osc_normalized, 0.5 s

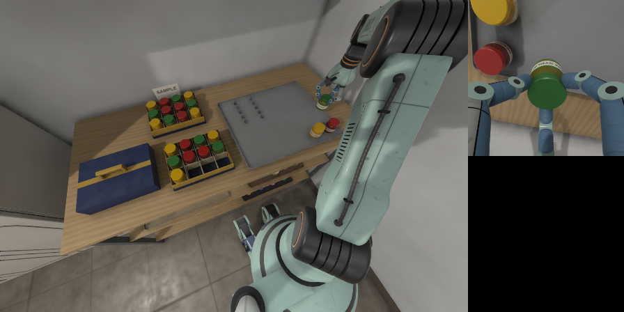R 397 -417 946, -1 0 -100, 96 -27 -1, 40, tips 0 -26 146, 25 14 146, -25 14 146. Base. Camera 36 185 1433, 44 -19 -88, -39 -92 0

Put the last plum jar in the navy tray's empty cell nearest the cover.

[-0.073, 0.684, 0.088, -0.003, -0.003, 0.000, 0.65, 0.000, 0.000, 0.000, 0.000, 0.000, 0.000, 0.000, 0.000, 0.000, 0.000, 0.000, 0.000]
